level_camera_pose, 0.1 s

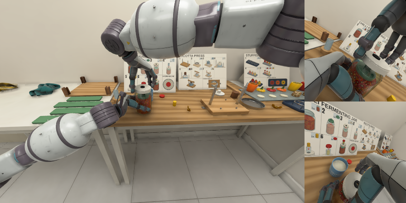R -53 223 507, -2 100 -1, 74 2 67, 99, tips 21 -2 153, 29 117 154, 6 118 155. L -56 334 500, 77 47 43, 49 0 -87, 89, tips 21 -1 155, 29 -110 155, 6 -111 154. Camera 380, 0 53 85, 100 0 0
R487556377498600499574502567099t500500500i500500500m500500500 L486583375577547543549500413089t500500500i500500500m500500500

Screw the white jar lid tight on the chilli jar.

R487556376498600498537502593098t501501500 L486583375577547543549500413074t499471501i500524499m500513499
